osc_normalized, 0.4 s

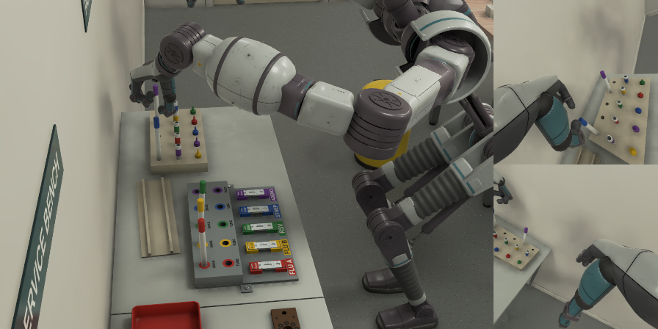R 659 -161 282, 0 0 -100, 100 0 0, 119, tips 21 -14 152, 30 130 154, 6 130 155. L 845 268 171, 3 -4 -100, -75 66 -5, 16, tips 24 -32 133, 26 -84 135, 9 -54 92. Camera 792 1739 1014, -10 -82 -57, -99 11 1

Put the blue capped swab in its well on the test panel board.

[0.000, 0.000, 0.000, 0.000, 0.000, 0.000, -1.00, 0.000, 0.000, 0.000, 0.000, 0.000, 0.000, 0.000, 0.000, 0.000, -0.002, -0.001, -0.059, 0.006, -0.004, 0.000, 0.77, 0.000, -0.019, 0.000, 0.000, 0.016, 0.000, 0.000, 0.000, 0.000]
